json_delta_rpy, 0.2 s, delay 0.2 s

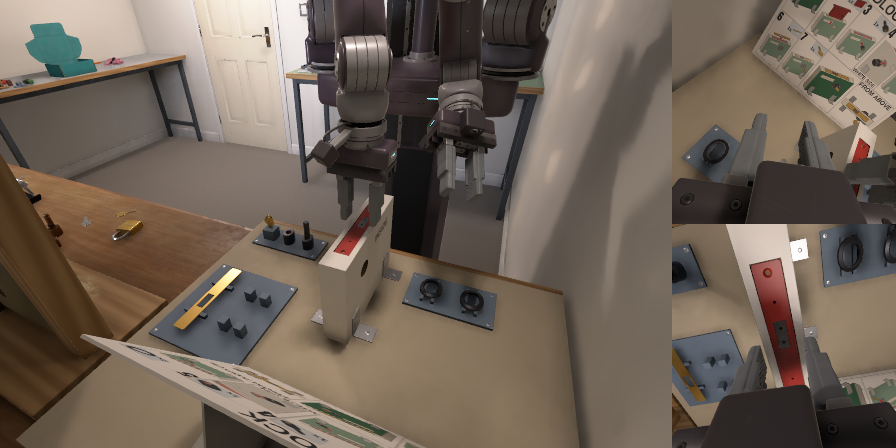R 440 -1 190, 3 0 -100, 9 100 0, 40. L 403 145 240, 81 16 -56, 36 -90 26, 34. Base. Camera 892 138 491, -77 -31 -56, -36 93 -3

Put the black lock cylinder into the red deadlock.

{"right": {"position": {"x": -0.2, "y": -4.6, "z": 5.4}, "rotation": {"roll": 3.7, "pitch": -4.8, "yaw": -4.8}}, "left": {"position": {"x": -0.3, "y": -0.2, "z": 0.2}}}
